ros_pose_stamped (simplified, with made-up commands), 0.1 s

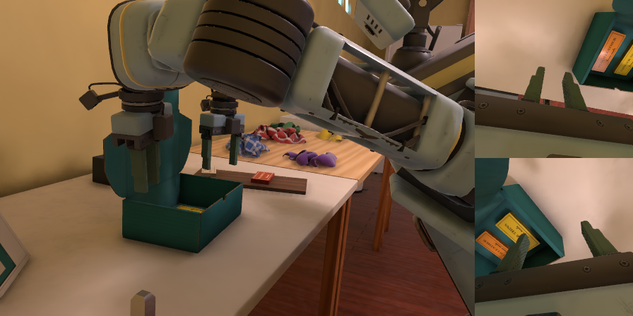R 544 -146 896, 0 1 -100, -42 -91 -1, 83. L 538 229 939, -1 -13 -99, 0 -99 13, 30. Base. Camera 198 850 1135, 28 -94 -21, -95 -30 6
right_pose: {position: {x: 0.5439, y: -0.1464, z: 0.8961}, orientation: {x: -0.976, y: 0.216, z: -0.001, w: 0.004}}
right_gripper: {position: 0.0831}
left_pose: {position: {x: 0.5385, y: 0.2287, z: 0.9395}, orientation: {x: 0.998, y: 0.002, z: -0.005, w: 0.067}}
left_gripper: {position: 0.0298}
base: {forward: 0.0000, left: 0.0000, turn_left: 0.000}

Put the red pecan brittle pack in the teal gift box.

right_pose: {position: {x: 0.5378, y: -0.1879, z: 0.8961}, orientation: {x: -0.955, y: 0.296, z: 0.003, w: 0.002}}
left_pose: {position: {x: 0.5385, y: 0.2287, z: 0.9396}, orientation: {x: 0.998, y: 0.002, z: -0.005, w: 0.067}}
base: {forward: 0.0000, left: -0.0001, turn_left: 0.000}
